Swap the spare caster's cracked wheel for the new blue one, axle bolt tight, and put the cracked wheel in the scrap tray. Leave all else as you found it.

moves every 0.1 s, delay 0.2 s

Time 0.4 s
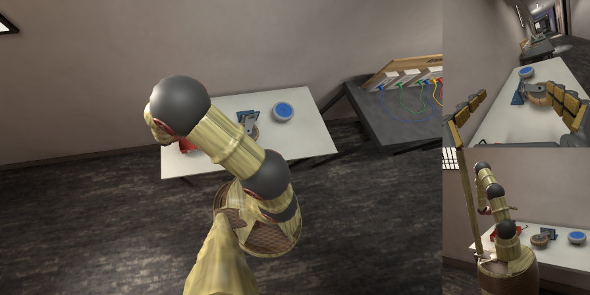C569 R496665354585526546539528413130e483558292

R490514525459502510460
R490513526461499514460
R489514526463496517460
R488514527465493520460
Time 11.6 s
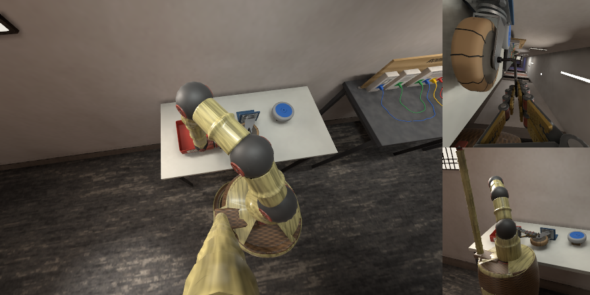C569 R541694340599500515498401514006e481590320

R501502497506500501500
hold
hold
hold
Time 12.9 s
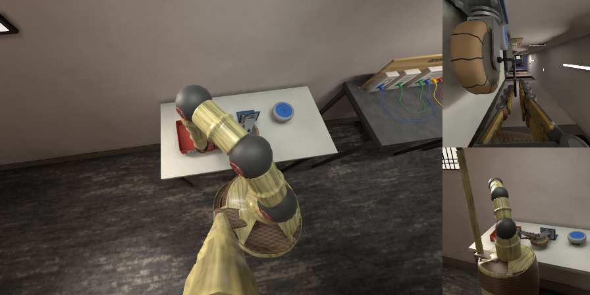C569 R542696338599500515500400501013e481592320

R505498494
R504498495
hold
hold
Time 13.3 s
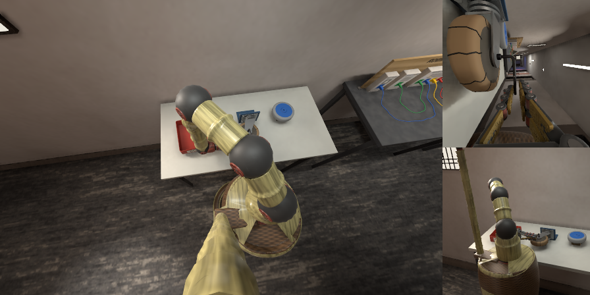C569 R543696337599500515500400501013e481592320

hold
R501499499501500501487
hold
R501498499500500500500
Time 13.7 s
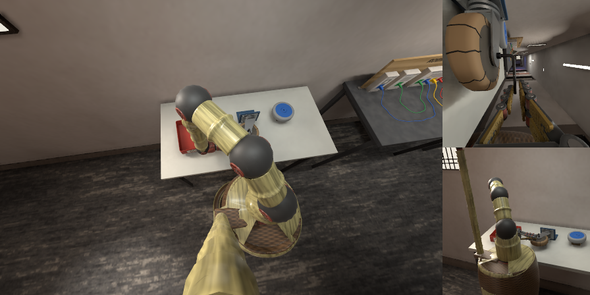C569 R543696336599500515500400501013e481592319

hold
R501499499
hold
hold
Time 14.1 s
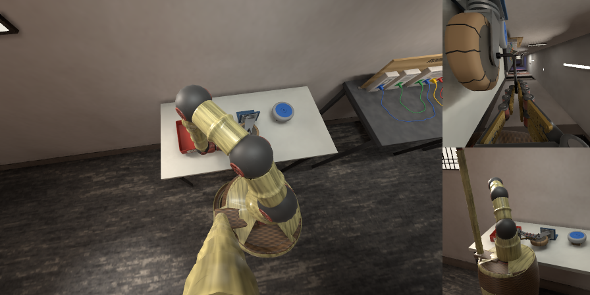C569 R543696336599500515500400500007e481592319

hold
R502498500
R504498500501498500500
R506499500501495500500
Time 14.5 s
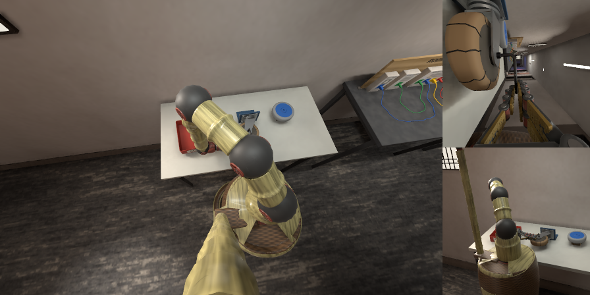C569 R543696336599500515500400501005e481592320

R507499501501494500500
R508498501500494500500
R510498502500493501500
R511499502500493501500
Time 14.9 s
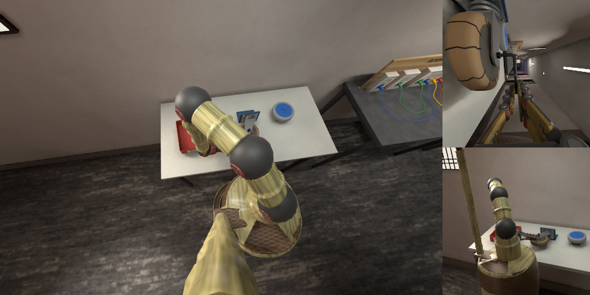C569 R545696337598500520500400500005e481592319

R510499502501494500500
R509499502
hold
hold
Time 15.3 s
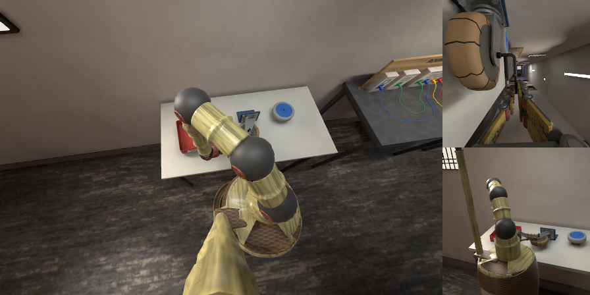C569 R547696337596500529500400500005e481592318

hold
R507498502500496501500
R509499503500492501500
R511499504500488500500
R512499504501487500500
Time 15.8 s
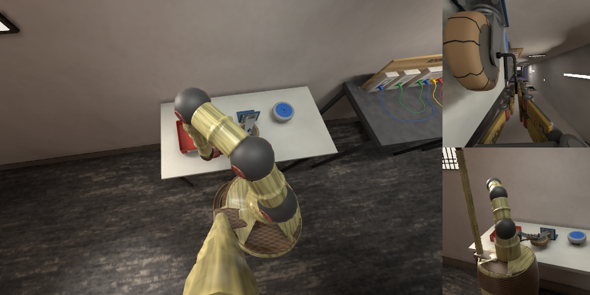C569 R548696337595500530500400501005e481592317

R512499505501486500500
R511499505500485500500
R511498506500485500500
R510498506500486500500
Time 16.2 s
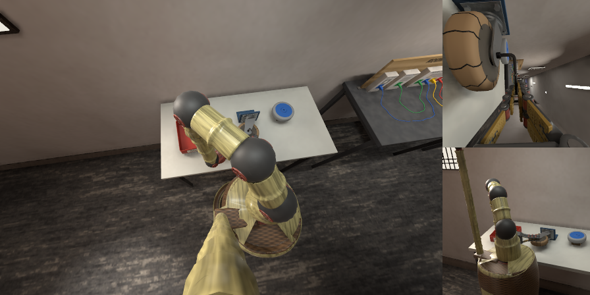C569 R551696339588500547500400500005e480593315

R509498506501486500500
R508499506501486500500
R507499506501486500500
R506499505500486500500
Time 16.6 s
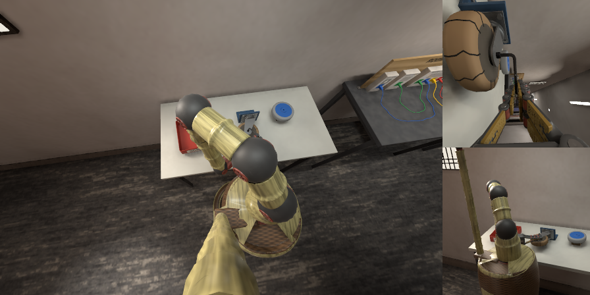C569 R554696341576500564500400501005e480596315

R505498504500488500500
R503498503500491501500
Re503507509
R500499500501498500500
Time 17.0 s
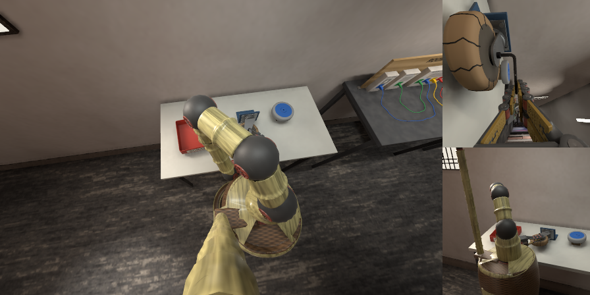C569 R556697343563500578500400501005e484601319

hold
hold
hold
hold
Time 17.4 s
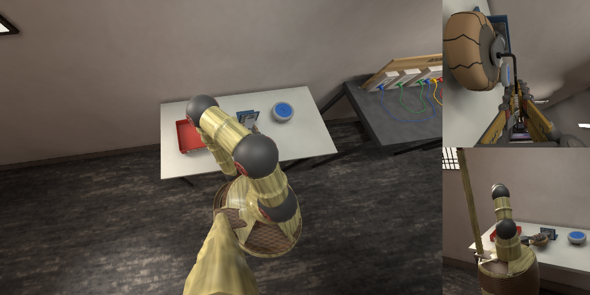C569 R557697343560500580499400500005e485603321

R500498499500500501500
R500497499
hold
R500495499
R500494498
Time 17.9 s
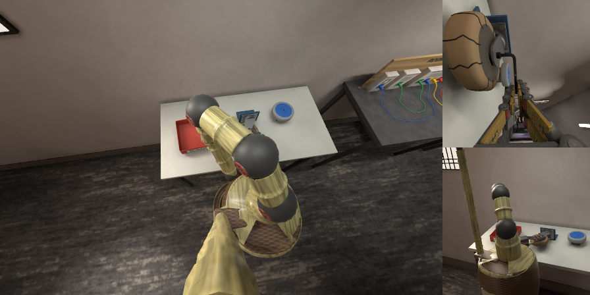C569 R557696343560500580499400501005e485602320

R500494498
hold
R502498499500501500500
hold
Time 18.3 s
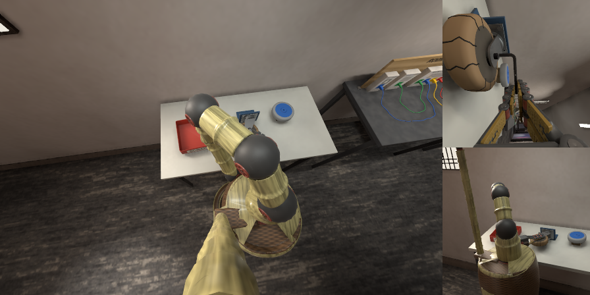C569 R557695343560500580500400500005e486601319

hold
R501488499
R499476501499501500500
R490466507494506503500
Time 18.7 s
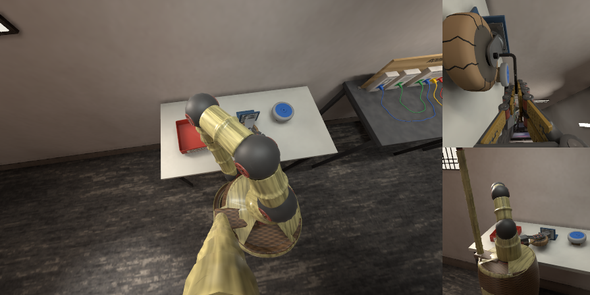C569 R557695343561500580500400501005e486600319

R479466515489512506500
R467478523483519511500
R459495528479522515500
R454506532478523518500
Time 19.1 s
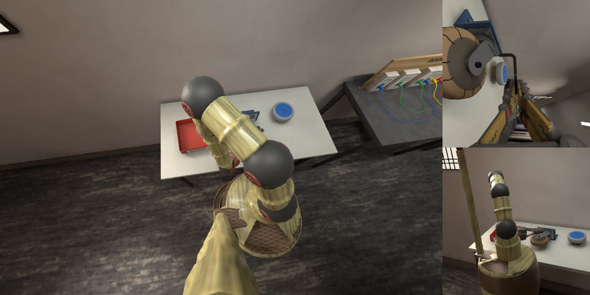C569 R551683347568512572506401511005e489577313

R452509534479522521500
R451509534481522524500
R450508534483522526500
R448508534486522528500
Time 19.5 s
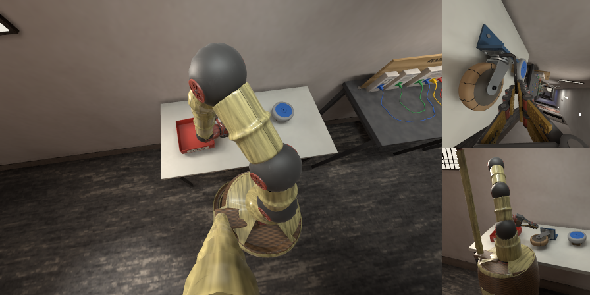C569 R533685359579547539536413532005e499554306

R446509536489522529500
R445510537493523531500
R444510538496524532500
R443509539500525532500
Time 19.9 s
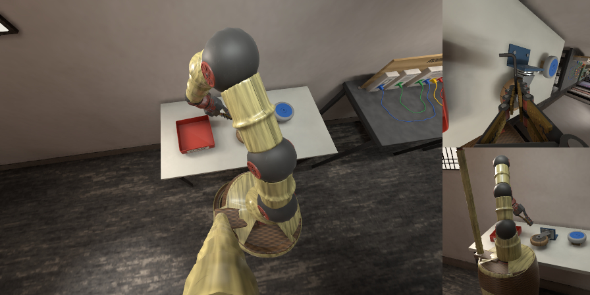C569 R512689373562578506574439529005e505552313

R443510539504525531500
R445515537507524528500
R451523533509523524500
R464533525508518517500
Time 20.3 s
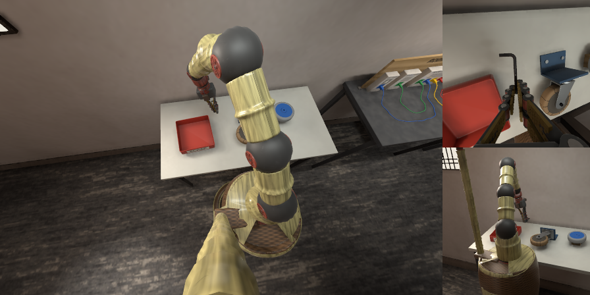C569 R488694389524597492597476499005e509557322

R476540517507513512500
R488544508504507507500
R495542503502504503500
R500534499
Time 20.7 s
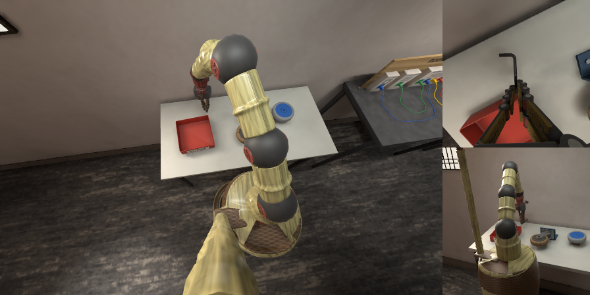C569 R474707399502600499597498476005e509565329

R501524497
R502511498
R501503499
hold
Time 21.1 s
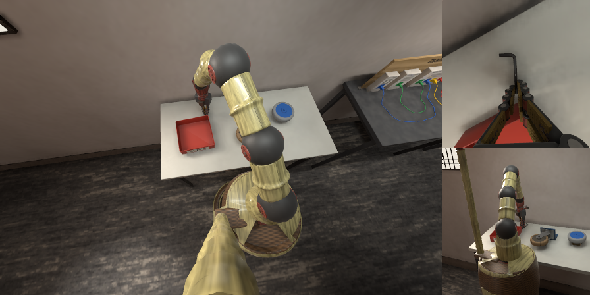C569 R474720399500600499597499474005e507573333

R501499498
hold
R501500499
R501502499
R501504499
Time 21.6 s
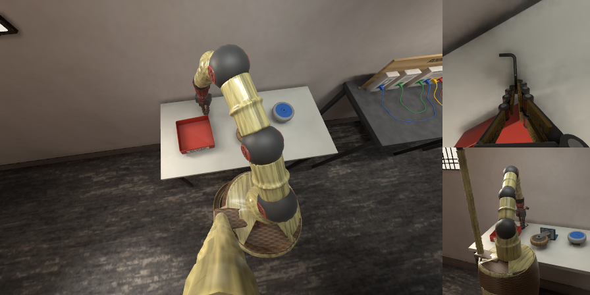C569 R474720399500600499596500474005e506574334

R501504499
R501504499
R501504499
R501498499
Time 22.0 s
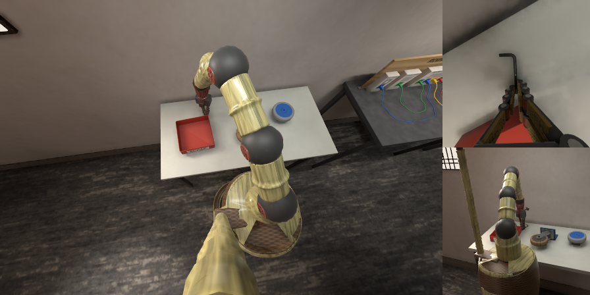C569 R474722399500600499596499474005e506575335

hold
hold
hold
hold
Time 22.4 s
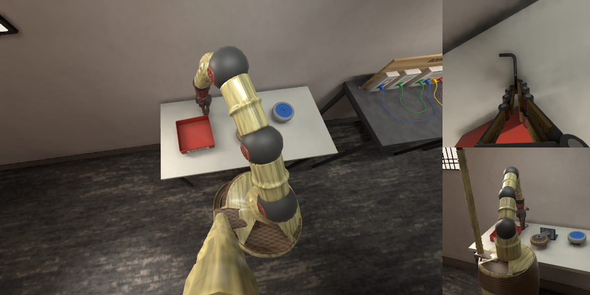C569 R474722399500600499596499474005e506576335

hold
R501498498500500500512
hold
hold
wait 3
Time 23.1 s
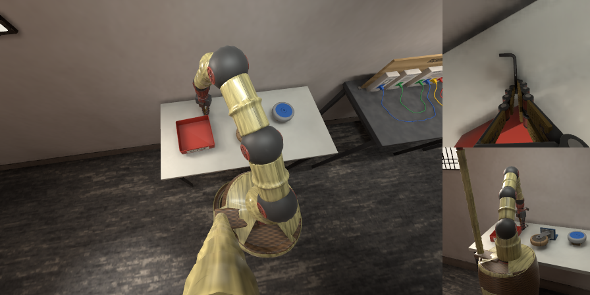C569 R474722399500600499596499474006e506575335

R501499499
hold
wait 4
R501497499
R501484499
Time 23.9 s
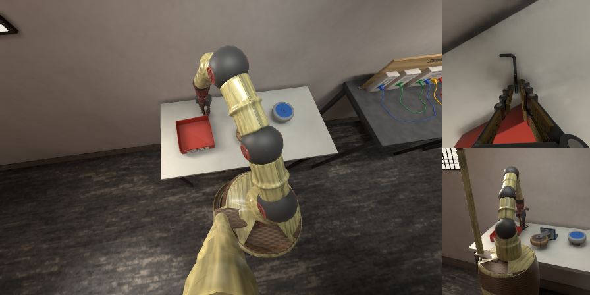C569 R474722399500600499596499474018e506575335

R502468499501500501500
R504448498502503501500
R509437494503508502500
R519436488507520505500
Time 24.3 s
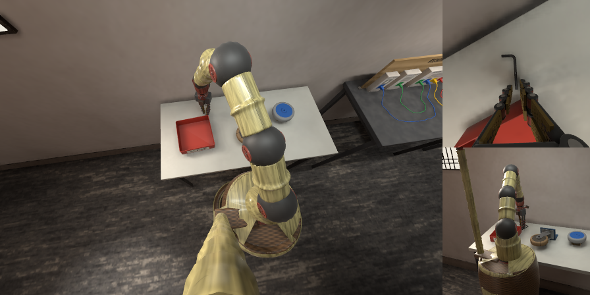C569 R474714399500600500596500474018e507571332

R530444481510532508500
R540459476512542512500
R543470474513546514500
R546480472511548516500
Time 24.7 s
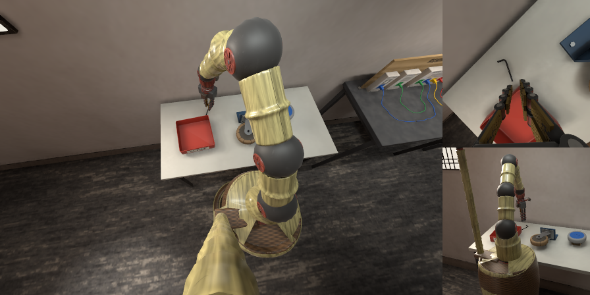C569 R482691394494599512583512445018e517552318

R545482471509549518500
R548486470503552518500
R550488469498553518500
R551492469492553515500
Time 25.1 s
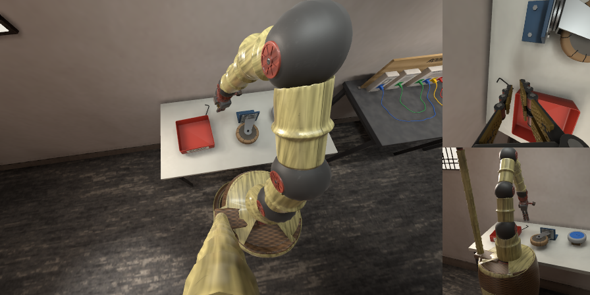C569 R500683383486593535525537410018e530537300

R550496469488552513500
R548499471483551510500
R546501471481550508500
R544502472480549505500
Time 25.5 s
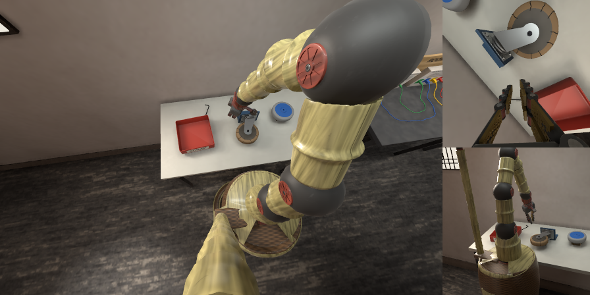C569 R519681371492594532451524416018e538531289

R542505472480548503500
R536516476482541501500
R528528481486532500500
R516529490492519499500
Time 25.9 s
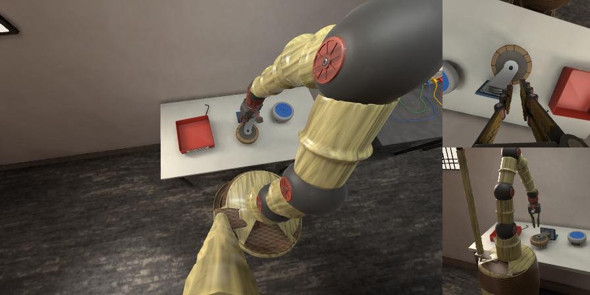C569 R536683360498600510407502463018e543531289

R507521496
R502510498
hold
hold
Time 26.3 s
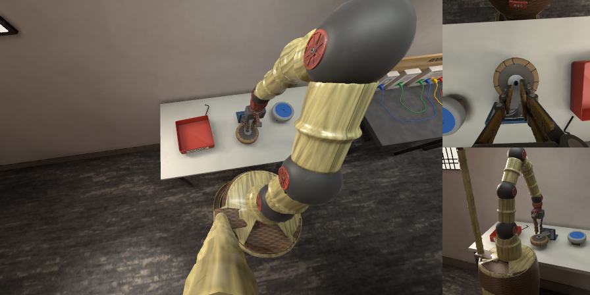C569 R541693356499600500401499485018e545535298

hold
hold
hold
hold
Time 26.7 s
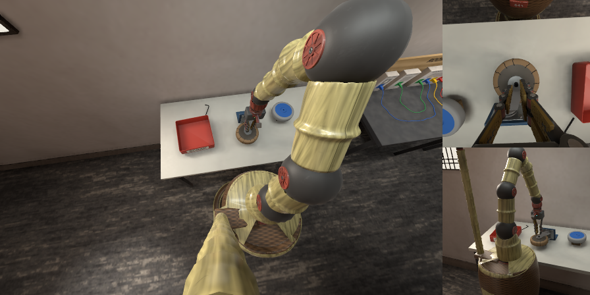C569 R541694356500600500401500485018e545536300

R501498500
hold
hold
hold
R500508498
